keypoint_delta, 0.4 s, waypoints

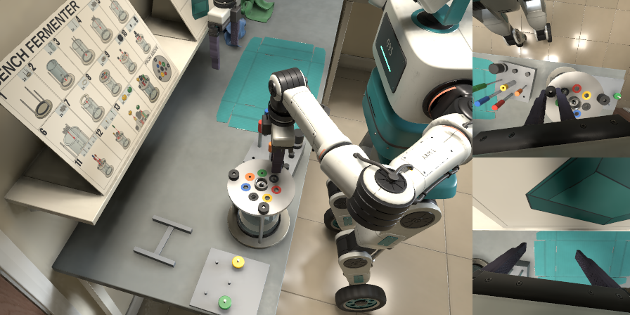R -31 741 1033, 0 100 0, 41 1 91, 128. L 105 777 617, 0 100 1, -2 1 -100, 26. Base. Camera 973, 0 77 63, 100 0 0

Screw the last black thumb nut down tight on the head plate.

R501500499499500500499499500 L502500494476500524525501473 B500500500
